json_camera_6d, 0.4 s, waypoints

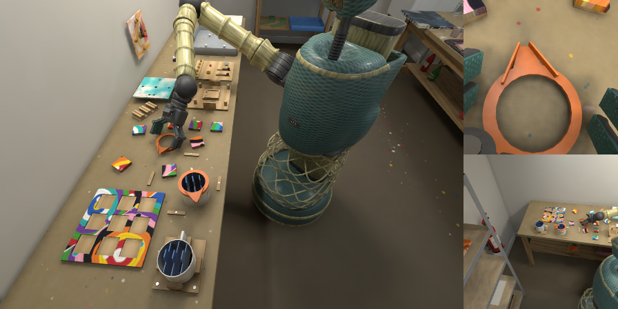R -274 -56 907, -43 87 23, -78 -49 40, 112. Base. Camera 682, 1 -65 -76
{"arm": {"position": [-0.274, -0.056, 0.907], "rotation": [-0.459, 0.010, -0.888, -0.779, -0.485, 0.397], "gripper": 0.112}, "base": [0.000, 0.000, 0.000]}

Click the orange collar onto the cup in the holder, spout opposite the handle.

{"arm": {"position": [-0.274, -0.057, 0.907], "rotation": [-0.459, 0.010, -0.888, -0.779, -0.485, 0.397], "gripper": 0.088}, "base": [0.000, 0.000, 0.000]}
